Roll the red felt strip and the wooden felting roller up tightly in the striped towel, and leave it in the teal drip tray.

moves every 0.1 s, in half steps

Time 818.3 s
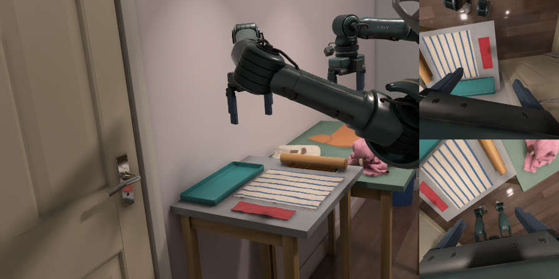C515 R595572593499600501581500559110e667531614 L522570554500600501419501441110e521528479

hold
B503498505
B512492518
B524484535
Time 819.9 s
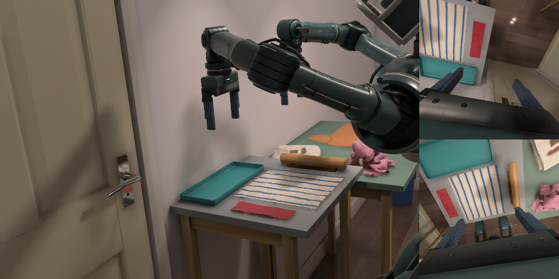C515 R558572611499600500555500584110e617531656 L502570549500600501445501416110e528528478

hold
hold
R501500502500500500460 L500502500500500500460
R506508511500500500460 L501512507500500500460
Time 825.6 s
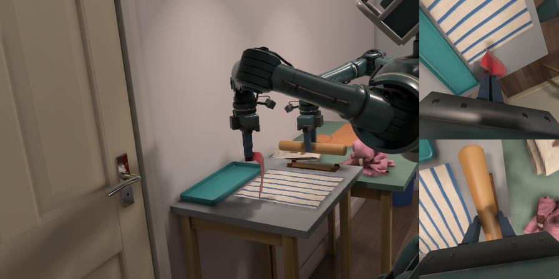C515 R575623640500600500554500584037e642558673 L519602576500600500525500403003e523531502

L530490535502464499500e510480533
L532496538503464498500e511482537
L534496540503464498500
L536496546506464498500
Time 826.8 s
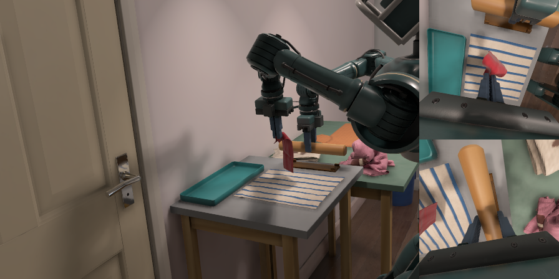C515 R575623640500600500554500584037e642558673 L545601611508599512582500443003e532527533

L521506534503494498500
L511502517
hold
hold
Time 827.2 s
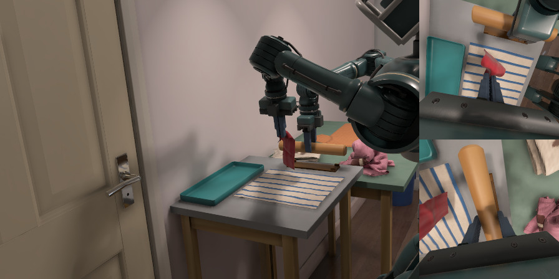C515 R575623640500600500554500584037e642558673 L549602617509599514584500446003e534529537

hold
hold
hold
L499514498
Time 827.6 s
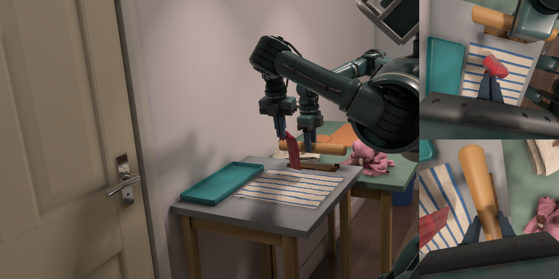C515 R575623640500600500554500584037e642558673 L549602617509599514584500446003e534528536

L499532498
L499554496497500502500
L495572491494500505500
L483580472486498508500
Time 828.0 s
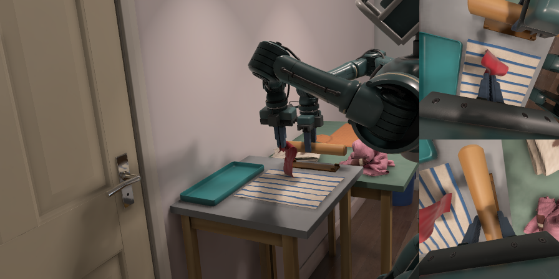C515 R575623640500600500554500584037e642558673 L549613616508599512584500446003e533533539

L470578452481498512500e499518511
L460570440485500510500e492512496
L457564432491500507500
L457558432495500504500
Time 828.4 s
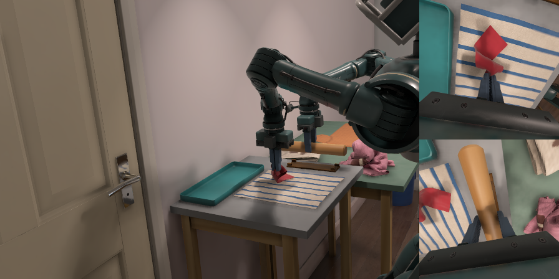C515 R575623640500600500554500584037e642558673 L541629604501600501584500446003e531536538

L462552438e464534457
R498498497500506500500 L469542448e467534457
R495498491500512500500 L474532457e474528460
R492498483500518500500 L481520469498500501500e481522469
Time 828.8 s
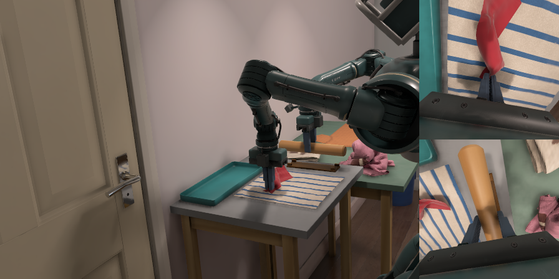C515 R575623639500600500558500581037e641558673 L534638592500600501584500446003e524542529

R490500477500524500500 L488512479498500501531e487518480
R486500473500532500500 L494506489
R487500470500536500500
R485500468500536500500 L499504498499500498500
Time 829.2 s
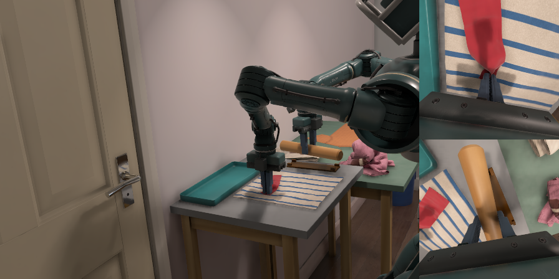C515 R572623634500600500575500566037e636558672 L532639590500600501584501446004e522544526

R485498468500536500500e469490489 L499502498
R484498467500538500500 L500490497
R484498467500538500500 L498476491
R484500467500536500500 L499466476
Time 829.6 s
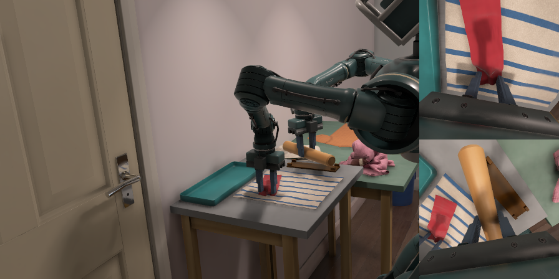C515 R569623626500600500590500543037e629556670 L532637589500600500584500446034e522544524

R485500468500536500500 L503464455
R485500468500538500500 L519472434e491478436
R485500468500538500500 L534480423e488492426
R485500468500536500500 L544486420
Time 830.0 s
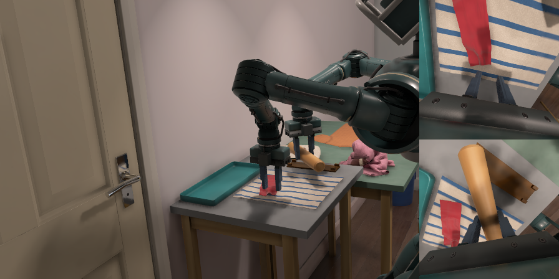C515 R566623620500600500599500516037e623556667 L535631576500600500584500446034e520539511

R485500468500536500500 L551492422e495500435
R485502468500536500500 L555496424e494508434
R484504467500538500500 L557498427
R483504465501538502500 L556504436
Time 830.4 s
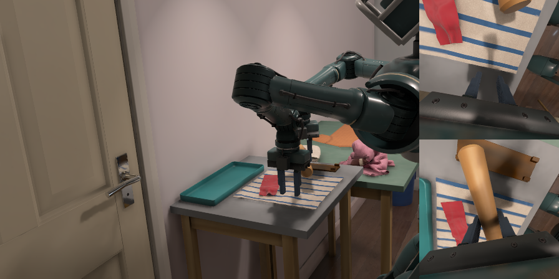C515 R563624612501600500599499488037e616557663 L546630559499600500584501446034e520540497

R482504461501536502500 L552508447499500498500e497514470
R481504456500536500500 L539508462e493528475
R479508453500536500500 L524508476
R477516452500534500500 L513506490
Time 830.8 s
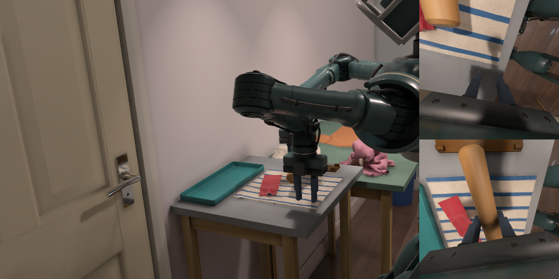C515 R558625603500600500592500462037e608557658 L555631550500600500584500446034e519543492

R477528452500532500500 L505502496
R483538462500522500500
R492544476500512500500
R497538490
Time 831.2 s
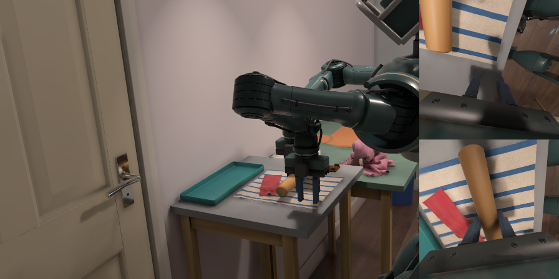C515 R555633595501600500584500446037e601562652 L555632550500600500584500446034e519544493

R500526497
R498512501
hold
hold
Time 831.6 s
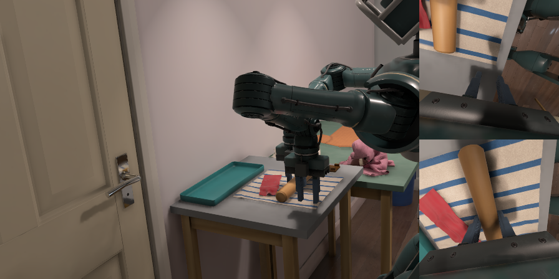C515 R555637595500600499584500446037e601564651 L555632550500600500584500446034e519544493

R500500500502502499523
hold
hold
R500498500
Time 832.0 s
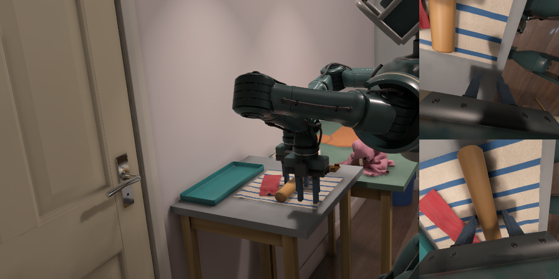C515 R554637595501600500584500445060e600564651 L555632550500600500584500446034e519544493

R501486502
R502470503
R514456512
R529448521 L501500502
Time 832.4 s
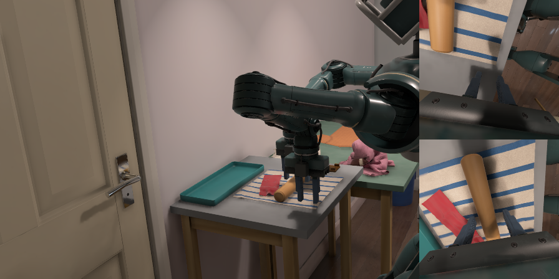C515 R556631596500600500584500445060e602561653 L555632550500600500584500446034e519544493

R556456530 L505500506502500499500
R578472535498500501474e567472549 L508500514503500498500
R593492529497500502500e576484552 L514500525506500498500
R596508516492500503500 L519500531508500497500
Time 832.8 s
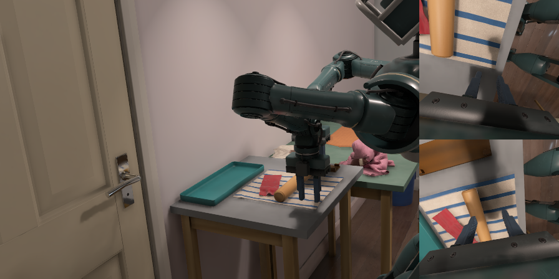C515 R571625602499600499584500445051e615556663 L557632553501600502584500446034e519544495

R588518505491500505500 L521500534508500494500
R577522498491500505500 L521500534508500494500
R556522494492500503500 L517500528506500495500
R536518494494500502500 L511500517505500496500
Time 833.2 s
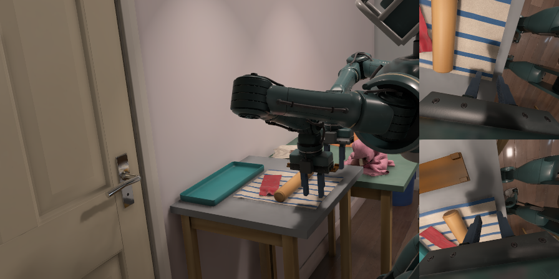C515 R588629603495600493584500446034e629560670 L562632560505600507584500446034e518546500

L506500508
R504502499
hold
hold
R499506498 L500506497
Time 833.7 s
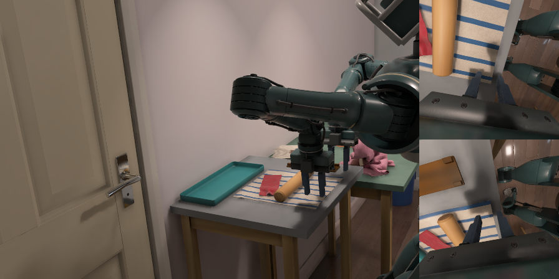C515 R590630602495599491584500445034e630561670 L562632561506599509584499446034e518546500

R499514498 L502514493
R500526497 L503524490
R500534497 L503530490e498510507
R499532498 L501530494e497512510
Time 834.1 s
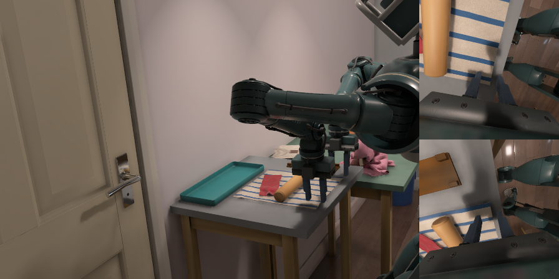C515 R590635602495599491584500446034e629564670 L563636559506599508584499446034e517548501

R500526500 L499524498
R500518500 L499518498
R500510500 L500512500
R500504500 L500508500
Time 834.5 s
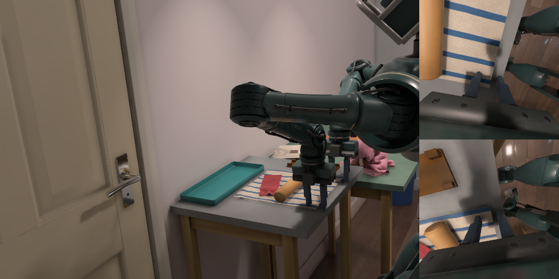C515 R590639602495599491584500446034e629566670 L563640559506599509584500446033e517550502

R500504500 L500508500500500500500
hold
hold
R500506500500500500466 L500508500499500498466
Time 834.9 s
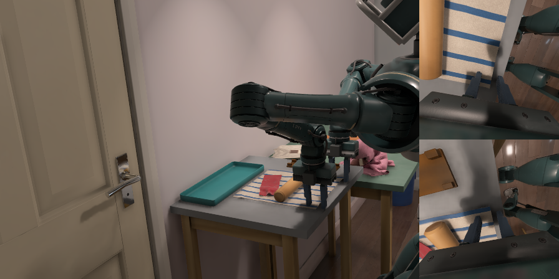C515 R590639602494599492584500445034e629566670 L563640559505599509584501446033e517550502

hold
hold
R503504498 L503506498
hold
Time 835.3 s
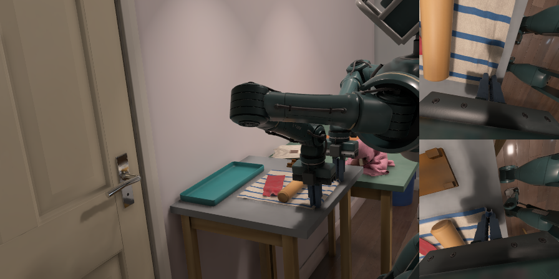C515 R589639602494599492584501445003e628566670 L563640559505599509584501446002e517550502

R503506500 L500508497
hold
R501502502 L500506497
R498494501 L499498498
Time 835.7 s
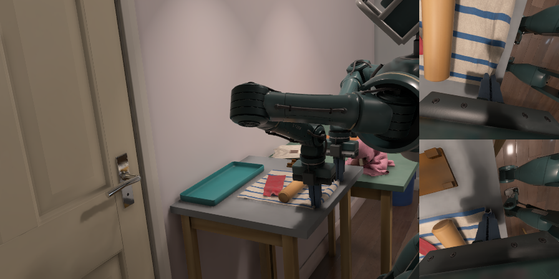C515 R589639602494599492584501445002e629566670 L563640559505599509584501446002e517550502

R495482504 L494486502
R489466509 L486468508
R481454512 L478454514500502500500
R470450521498500497500 L469450522498502497500
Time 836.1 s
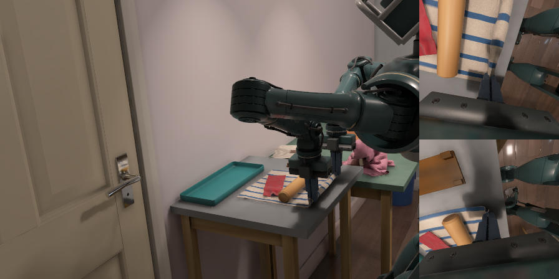C515 R587633603494599492584500445002e629562670 L560634560506599509584500445002e518547499

R458450528495500494500 L457450529495500494500
R449460535491500489500 L447460533491500489500
R446472538489500483500e484484492 L444470536489500483500
R441486538486500478500 L441484538487500480500
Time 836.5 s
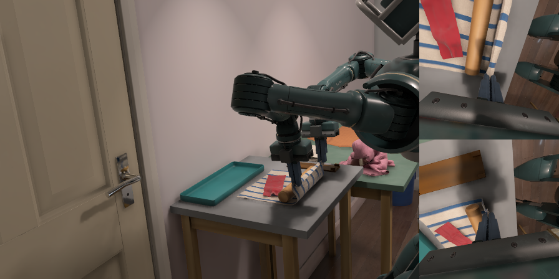C515 R577624610503599486583490446002e629558670 L550625567514599503583490446002e518544498

R441498538483500475500 L440496540484500477500
R449510535483500472500 L447510533482500474500e495526549
R459520529483500472500 L458522528482500474500
R472528519486500478500 L471528518484500477500
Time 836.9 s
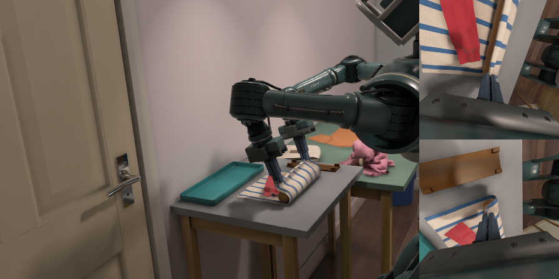C515 R566625617522594473579467449002e620562666 L539626575533594491579467448002e517550508

R484534512489502483500 L480532510488500481500
R493530508492502486500 L489528506491500489500
R497522505495500491500 L497522502494500492500
R498512501 L498512501
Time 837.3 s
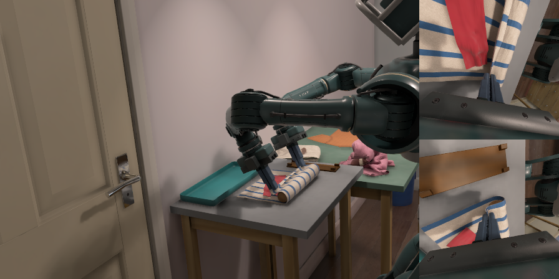C515 R563631619531589467575455451002e615567663 L536632577543589484575455451002e517557514

R500504500499500498500 L499504498
hold
hold
R498500501500500500511 L498500501500500500511
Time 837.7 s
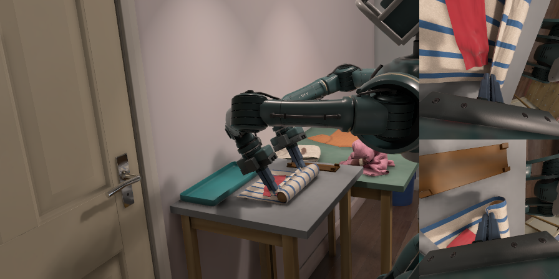C515 R563631619532588466574454451002e615567663 L536632576544589484574455451002e517557514

hold
R497498502 L497498502
R495494504501500502500 L494494505
R488480507506500508500 L489480509503500508500
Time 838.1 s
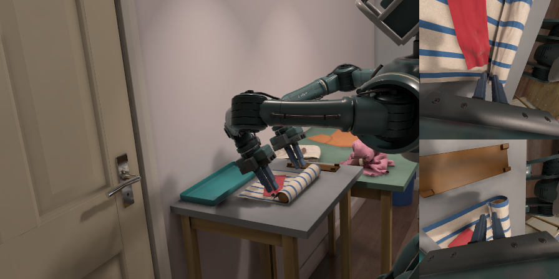C515 R562631620532589466575455451013e614567663 L535632577544589484574455451013e517557514

R485468510512500516540 L486468508511500517540
R494468505516500523540 L494468505517500525540
R503474498518500529540 L503474498521500530540
R508480494520500532533 L511480494522500531533
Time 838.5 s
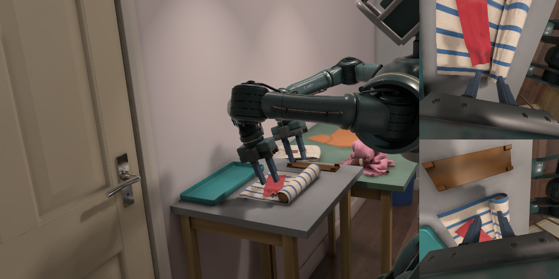C515 R561625620517596476580473447040e619561665 L534625578528596494581474447040e517550509

R513484490522500531500 L514486492522500531500
R519492488522500531500 L517494489520500532500e507462467
R522500486522500531500 L520500484520500532500e509464473
R528504481522500531500 L530502479520500532500
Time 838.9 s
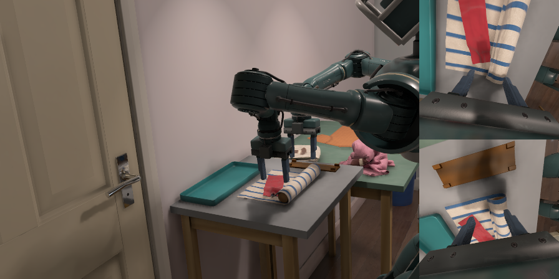C515 R565623618493599493583502445064e627556669 L537624575503599510584503445064e519542501

R533506477522500531500 L534504476521500530500
R534508476522498531500 L533508474521500530500
R528510478522498531500 L528512478520500532500
R516516488520500532500e489506496 L516518488520500532500
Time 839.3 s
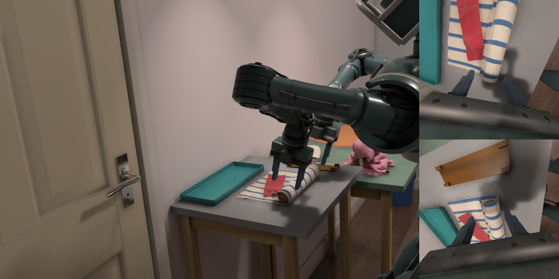C515 R572624613469595509580531448064e629556670 L544625570480595525580531448064e520540498

R505524496519500531500e482516494 L503522498521500530500
R494532505517500525500e483534495 L492530506517500525500
R485538510512500519500e486540495 L486536511513500520500
R481532512506500511500 L483532514
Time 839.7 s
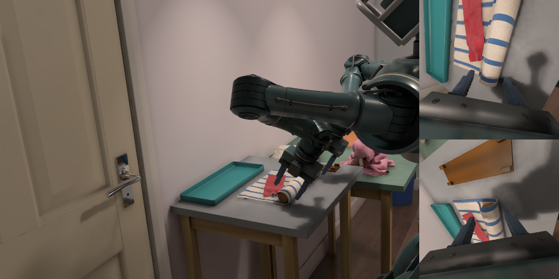C515 R571631614452585519572551453064e626562669 L543632571463585536572551453064e518547504

R484522512502500503464 L483522511502500503464e494526499
R492516506 L491514505
R502510499 L502510499
R503504498
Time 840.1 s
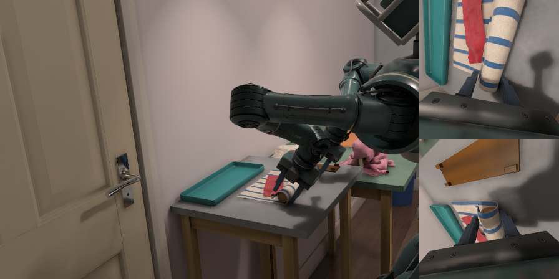C515 R569635615450585520571553453042e625564668 L541635572461584537571553454044e517552504

R502500499499500498500 L502502499499500498500
R498498501494500492500 L500498500493502491500
R497494502488500481500 L497496500487500480500
R497490505479500466500 L496492501477500467500e502488473
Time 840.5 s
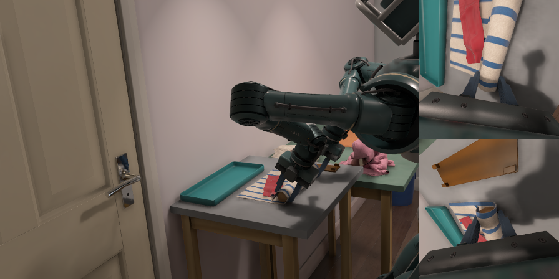C515 R569634615457589516575545451039e626562669 L541635572468589533575546451039e517549503

R497486505470502452500 L494488502469500453500e499508470
R494486505465502446500 L493488501464500447500e499510486
R494488505464502447500 L493490501464500447500e499508508
R497492505464502447500 L496492501464500447500e497520525
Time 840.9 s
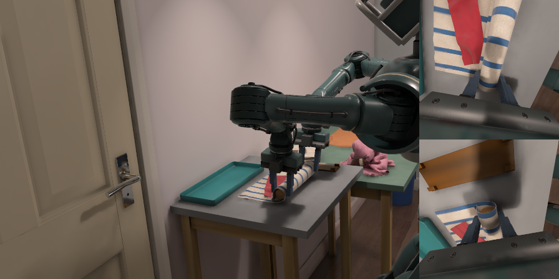C515 R568632615492599493584503445039e625558668 L540633573503599510584503445039e517551500

R498496504464502447500 L497496500464500447500e497528538
R498500501464502447500 L499500498464498447500
R501502502465502446500 L499502498464498447500
R503504500465502446500 L500506497464500447500
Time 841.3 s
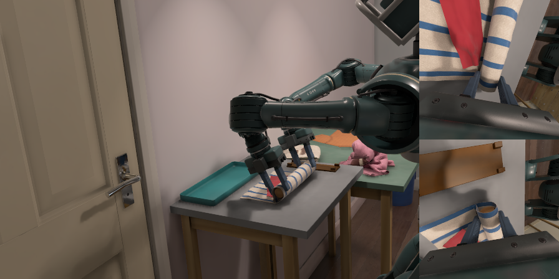C515 R567631616531590468576457451039e617564664 L540632573542590485575457451039e516558509

R503506500467502447500 L500508497465500449500e510550568
R503506500474500460500 L500506497472498461500e512536557
R503504500482500474521 L499504498480500475500
R504496499492500486500 L500504497489500489500
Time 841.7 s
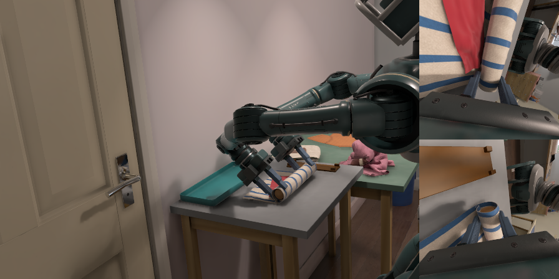C515 R568633616555568451557427463042e608573657 L540633573567568470557427462039e519567521

R503488498
L500500500
hold
R500500500
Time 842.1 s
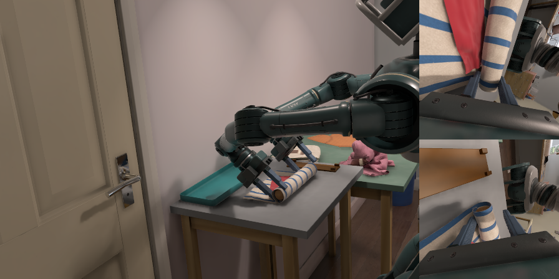C515 R568631615556567451556426463061e608573657 L540634573567567468556426463039e519568522

hold
hold
R494498505507500509500
R489494509514500522500
R492490506525500539500
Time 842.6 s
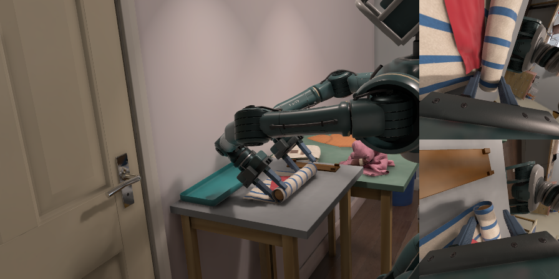C515 R567630616551573455562432460061e609570659 L540634573567567468556426463039e519568522

R497492502535500551500
R500492500540500558500
R503494498538500559500
R505498496537500557500e551454523
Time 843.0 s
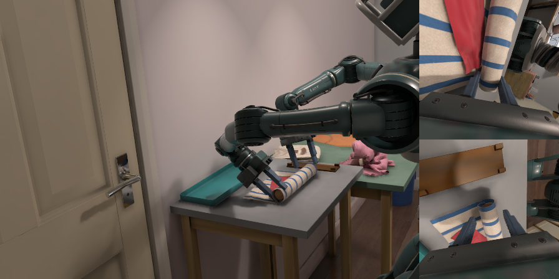C515 R567629616515597479581476447061e621560666 L540634573567567468556426463039e519568522

R508502497537500557500
R509506495540498558500
R509510493540498558500
R503512495540498558500
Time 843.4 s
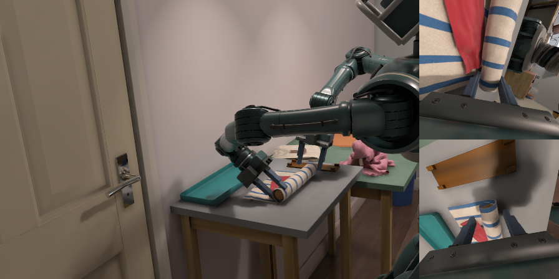C515 R569630615472596507581527448061e627554669 L540634573567567468556426463039e519568522

R496512501536500556500
R487510505527500545500
R480506510519500531467
R488506507511500517500
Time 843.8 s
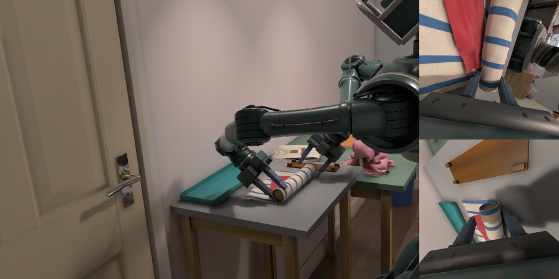C515 R567632616443578525566562457060e623562667 L540634573567567468556426463039e519568522

R498506501
hold
L502498499502502499522
R498500501 L503492498
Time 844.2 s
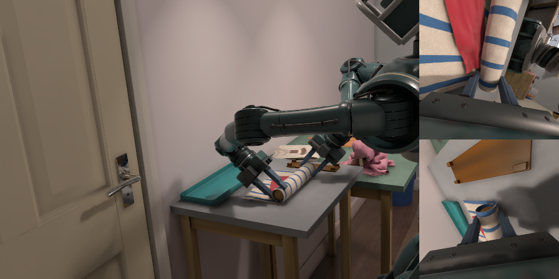C515 R567633616441576526564564458039e623563667 L540633573568567469556426463046e519568522

L503488498
R500500500 L502494499
L500498500500500503500
L495496504505500509500
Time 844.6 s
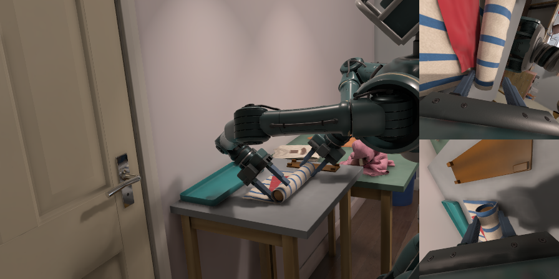C515 R566633616441576527564564458039e623563667 L541632572567567468556426463061e519567521

R500500500499500498500 L489494506512500519500
R500500500498500497500 L491494505524500534500
R500500500496500495500 L497496502531500547500
R502500499496500495500 L500496500535500551500
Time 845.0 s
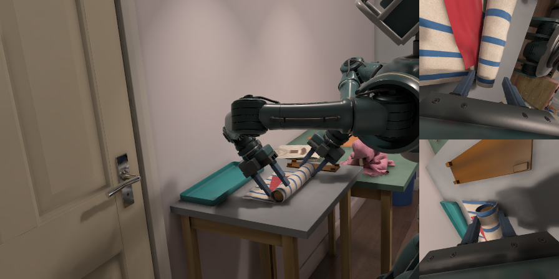C515 R566633616443578525566562457039e623563667 L539631573549585480572448453061e517559513

R500502500496500495500 L502496499536500553500
R500502500496500495500 L505498496536500553500
R500502500495500494500 L508500497533502553500e506450459
R500502500495500494500 L509506495533502553500
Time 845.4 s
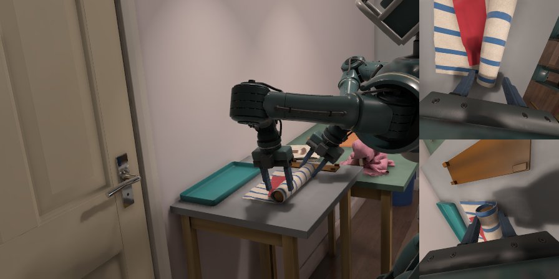C515 R567634616446581523568558456039e624562668 L540630573510599505584494445061e517548501

R500502500495500494500 L509512495533500553500
R500502500496500495500 L506516498535500551500
R500502500496500495500 L500516503534502550500
L490512510528502539500
